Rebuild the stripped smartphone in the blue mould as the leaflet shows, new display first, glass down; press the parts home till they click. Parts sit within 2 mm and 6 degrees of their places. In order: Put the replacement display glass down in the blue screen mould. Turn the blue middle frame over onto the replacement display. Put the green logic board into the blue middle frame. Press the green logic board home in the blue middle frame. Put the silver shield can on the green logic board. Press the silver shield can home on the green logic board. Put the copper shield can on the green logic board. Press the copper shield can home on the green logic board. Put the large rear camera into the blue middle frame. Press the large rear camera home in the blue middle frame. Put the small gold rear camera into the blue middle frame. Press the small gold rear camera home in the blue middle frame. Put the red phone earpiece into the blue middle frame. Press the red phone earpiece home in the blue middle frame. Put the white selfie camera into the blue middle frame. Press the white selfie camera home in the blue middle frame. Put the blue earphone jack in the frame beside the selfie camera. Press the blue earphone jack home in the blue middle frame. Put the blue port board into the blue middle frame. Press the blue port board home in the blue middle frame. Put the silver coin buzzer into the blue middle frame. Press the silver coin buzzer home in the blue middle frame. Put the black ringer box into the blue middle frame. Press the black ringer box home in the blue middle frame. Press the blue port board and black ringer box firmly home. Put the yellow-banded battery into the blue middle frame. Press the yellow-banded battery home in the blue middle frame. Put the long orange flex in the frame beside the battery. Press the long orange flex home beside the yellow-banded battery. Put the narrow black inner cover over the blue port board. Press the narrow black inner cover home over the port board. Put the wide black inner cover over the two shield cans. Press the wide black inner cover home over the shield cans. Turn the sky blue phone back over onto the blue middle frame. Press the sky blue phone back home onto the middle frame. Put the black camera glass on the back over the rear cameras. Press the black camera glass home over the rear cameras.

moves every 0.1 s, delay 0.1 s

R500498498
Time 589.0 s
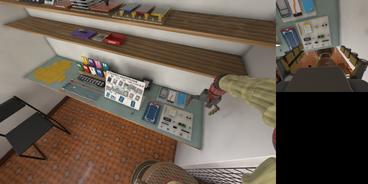C553 R605661333500600499586499449132e566539252

R500501498
R500506499e502509504
R500513499e502517503
R500519498e502522503
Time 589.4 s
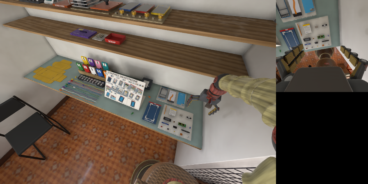C553 R605662333500600499586499449132e566538252

R501523498e502523504
R501524498e503523505
R500521498e502522504
R500518499e501521503
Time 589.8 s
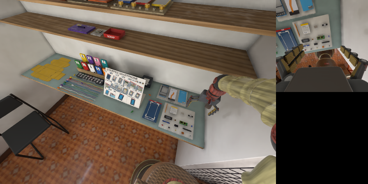C553 R605663333500600499586499449132e566538253

R500518499e501521503
R500518499e502521503
R500517498e502521503
R501518498e502521503
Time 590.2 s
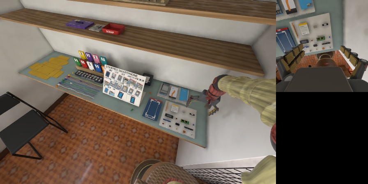C553 R605663333500600499586499449132e566538253

R501518499e502521503
R500517499e501521503
R500516499e501521502
R500513498e500520501
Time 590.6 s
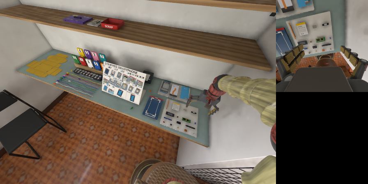C553 R605663333500600499586499449132e566538253

R500507498e501514501
hold
hold
hold
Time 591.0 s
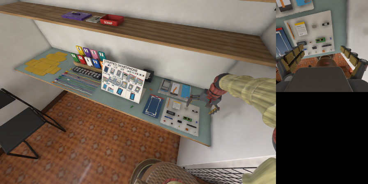C553 R605661333500600499586499449132e566539252

hold
hold
R500500502
R499501506500500500460
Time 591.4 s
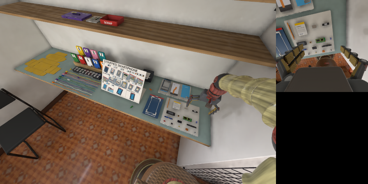C553 R605662333500600499586499449132e566539252

R498503512500499500460
R498505519501499500460
R496509529501499500500
R495513538501498500460
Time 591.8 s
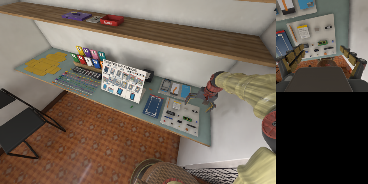C553 R604664341500600499587499450126e567541257

R493516547501497500460
R492517552501497500500
R492517554501497500500
R492517554501497500500
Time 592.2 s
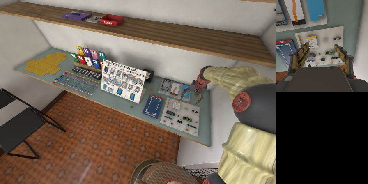C553 R601672362500600498589499454091e570549273

R492517554502497500500
R492517554502497501500
R492517554502497501500
R492518553502497500500
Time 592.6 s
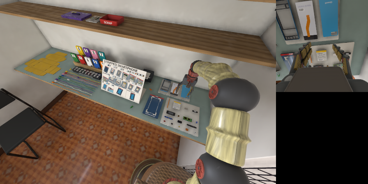C553 R597680386500600498591500458082e571564292

R493515547
R494512539502498500500
R496508529502498500500
R498506519501498500500
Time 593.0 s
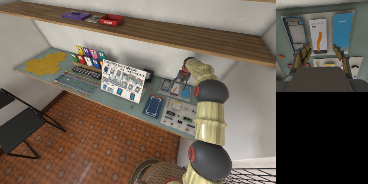C553 R594687405500600499592500461082e571581307

R500505510
R500506502
R500503499
R500501498
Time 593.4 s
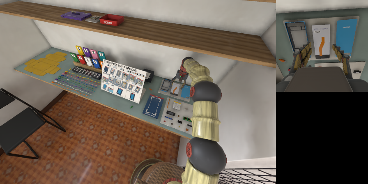C553 R593690409500600499592500462082e571588311

R500499498501500500500
hold
hold
hold
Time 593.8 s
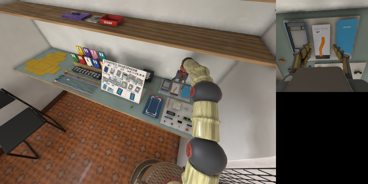C553 R593691409500600500592500462082e571587311

hold
hold
R501497498
R501496497
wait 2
R500498499
hold
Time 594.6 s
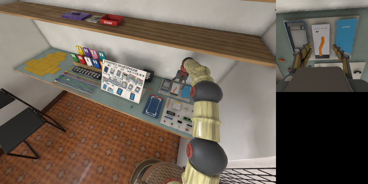C553 R593690409500600500592500462082e571587311

hold
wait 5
R500505499
R500512500500499500500
R500513500
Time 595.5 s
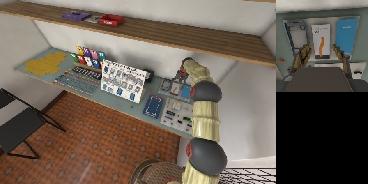C553 R593692410500600500592500462082e571587311

R500509500
R500505498
R500503498
R500501498
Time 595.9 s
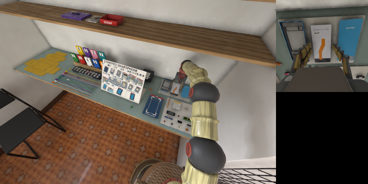C553 R593697410500600500593500463082e571590312

hold
R500499499
hold
hold
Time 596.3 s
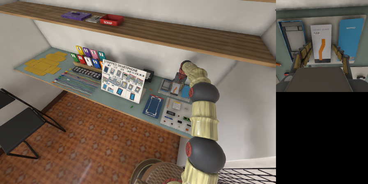C553 R593697410500600500593500463082e571591313

hold
R500498498500500500486
hold
hold
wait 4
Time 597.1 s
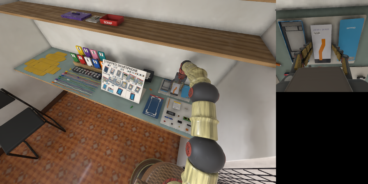C553 R593697410500600500593500463076e571591313

hold
hold
R500498498500500500497
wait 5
R501494499
R500490498
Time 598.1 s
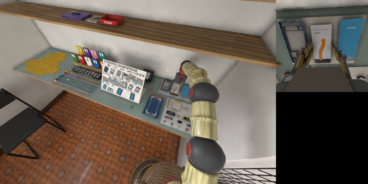C553 R593697410500600500593500463071e571591313

R497484496
R492480492
R482480484
R471484475
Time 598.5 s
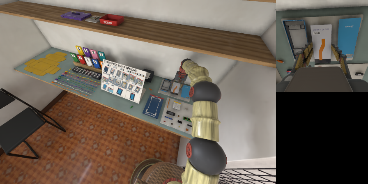C553 R592692408500600500593500463071e570587311

R462490468
R456495464
R455498462
R455498463
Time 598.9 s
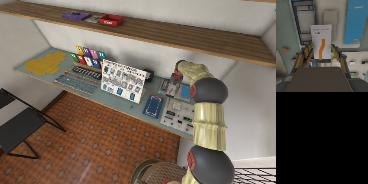C553 R576688396500600500593500463071e562572301

R455498463
R454498463
R454498463
R456499463
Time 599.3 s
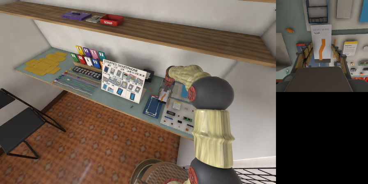C553 R556688380501600501593500463071e553561291

R461501467
R468503473
R478506481
R486509487
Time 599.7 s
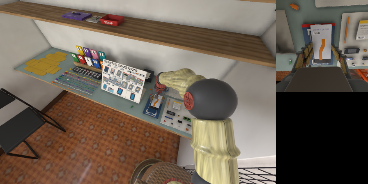C553 R540689367501600501593499463071e545555283

R493509494
R498507497
R500504499
R501501499
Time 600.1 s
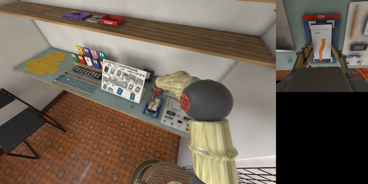C553 R536693363500600500593500463071e544556283

hold
hold
hold
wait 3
R501500500
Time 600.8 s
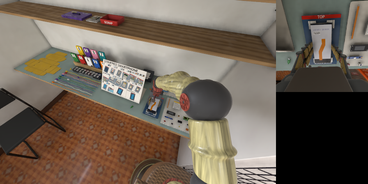C553 R536694363500600500593500463071e544557283

R502502500
R502503500
R501502500
R501501499
